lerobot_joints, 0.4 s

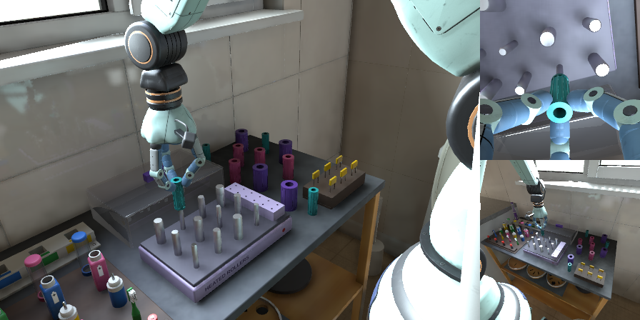R joints -14 27 108 -3 38 -31, 445 116 914, 0 0 -100, 68 73 0, 15, tips 0 -16 146, 14 8 146, -13 8 146. Torso joints 283. Base. Camera -95 445 1272, 66 -60 -46, -69 -72 -5
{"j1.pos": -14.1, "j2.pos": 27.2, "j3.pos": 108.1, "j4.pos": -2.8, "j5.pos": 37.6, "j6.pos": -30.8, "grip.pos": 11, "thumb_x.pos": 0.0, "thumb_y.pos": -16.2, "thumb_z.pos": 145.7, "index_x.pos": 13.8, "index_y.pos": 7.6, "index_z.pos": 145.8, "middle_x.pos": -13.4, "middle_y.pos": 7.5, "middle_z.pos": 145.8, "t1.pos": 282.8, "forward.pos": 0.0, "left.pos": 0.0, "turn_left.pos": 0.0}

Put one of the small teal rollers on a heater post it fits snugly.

{"j1.pos": -14.0, "j2.pos": 31.0, "j3.pos": 108.0, "j4.pos": -2.9, "j5.pos": 34.4, "j6.pos": -30.6, "grip.pos": 1, "thumb_x.pos": 0.0, "thumb_y.pos": -3.7, "thumb_z.pos": 139.7, "index_x.pos": -2.7, "index_y.pos": -1.7, "index_z.pos": 136.0, "middle_x.pos": 3.0, "middle_y.pos": -1.7, "middle_z.pos": 136.0, "t1.pos": 282.8, "forward.pos": -0.2, "left.pos": 0.1, "turn_left.pos": 0.0}
